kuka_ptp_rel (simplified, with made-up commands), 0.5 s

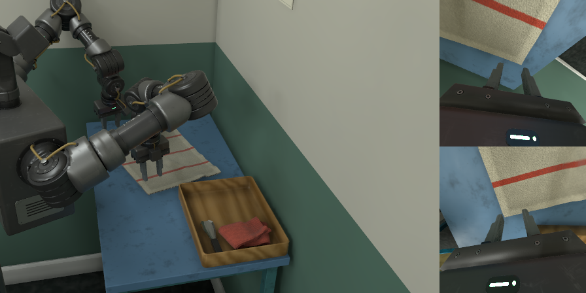R joints 113 7 -108 118 -68 10 -66, 429 -59 60, 6 0 -100, 100 -7 6, 40. L joints 123 26 -131 124 -70 6 -94, 460 297 60, 8 27 -96, -100 5 -7, 40. Torso joints 604. Base. Camera -232 -1230 969, 53 67 -51, 80 -59 6

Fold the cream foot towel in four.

R: PTP_REL {A1 -0.03, A2 -0.15, A3 0.16, A4 0.81, A5 0.00, A6 -0.32, A7 0.93}
L: PTP_REL {A1 -0.08, A2 0.37, A3 0.32, A4 0.98, A5 -0.14, A6 -0.44, A7 -0.22}
